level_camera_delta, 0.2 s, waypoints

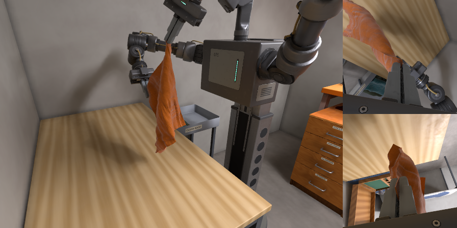R -101 249 806, 32 72 -62, 89 0 45, 2. L -6 16 638, -47 85 25, -75 -53 38, 2. Base. Camera 1320, 0 39 92, 100 0 0

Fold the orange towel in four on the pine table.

R495493518508499505499 L503513500507490492498 B500500500
